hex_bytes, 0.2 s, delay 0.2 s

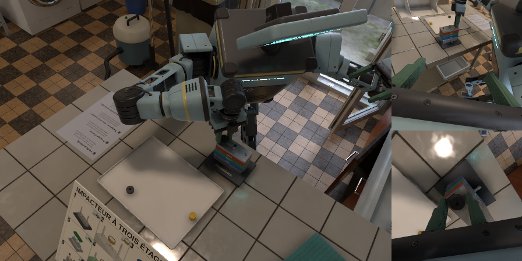R 151 821 626, 1 100 0, 91 -1 41, 34. L 608 664 744, -87 45 -19, -20 3 98, 110. Base. Camera 950, 5 78 62, 100 -6 0

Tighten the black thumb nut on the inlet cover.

8007FF8007F38047F7DAC800800800800800800000800800800
